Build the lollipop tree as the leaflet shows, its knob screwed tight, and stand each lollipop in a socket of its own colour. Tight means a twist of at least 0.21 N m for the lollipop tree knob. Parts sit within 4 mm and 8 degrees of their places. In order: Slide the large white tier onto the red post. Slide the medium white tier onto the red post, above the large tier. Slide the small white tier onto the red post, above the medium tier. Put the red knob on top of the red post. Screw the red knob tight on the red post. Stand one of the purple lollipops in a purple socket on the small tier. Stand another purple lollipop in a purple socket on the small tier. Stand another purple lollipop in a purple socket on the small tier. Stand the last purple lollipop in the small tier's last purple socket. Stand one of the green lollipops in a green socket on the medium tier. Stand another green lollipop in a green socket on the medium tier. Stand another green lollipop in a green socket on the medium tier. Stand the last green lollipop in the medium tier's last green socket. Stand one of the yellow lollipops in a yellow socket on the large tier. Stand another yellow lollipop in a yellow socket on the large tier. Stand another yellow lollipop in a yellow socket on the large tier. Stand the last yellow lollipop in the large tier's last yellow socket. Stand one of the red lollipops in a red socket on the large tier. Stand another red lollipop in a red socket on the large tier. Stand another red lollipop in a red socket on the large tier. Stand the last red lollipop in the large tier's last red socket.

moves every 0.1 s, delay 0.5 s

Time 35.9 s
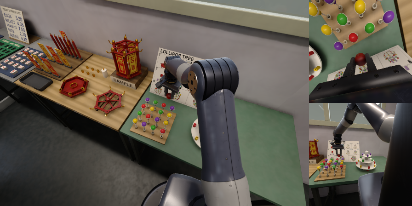C553 R524658387500600500418500557031e537556315

R543479462500498499500
R545481461
R544485460499499500500
R543490460499499500500
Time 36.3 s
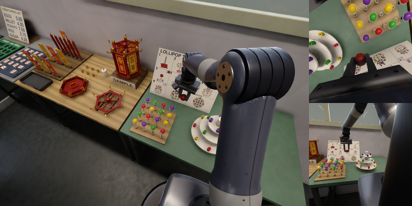C553 R541645373500600500417499555031e546542301

R542495461
R532501470
R521505480
R511505490
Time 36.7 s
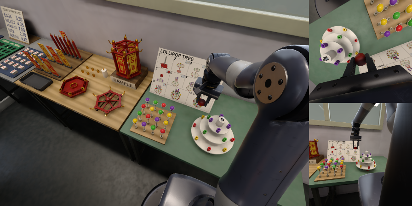C553 R560636356500600501415500553031e553532285

hold
hold
hold
hold
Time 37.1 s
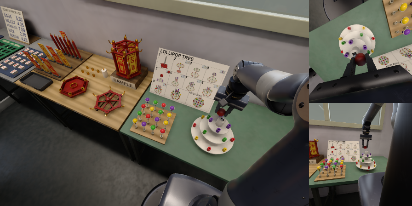C553 R576633341500600500415499552031e557528274

hold
R500500500
hold
hold
hold
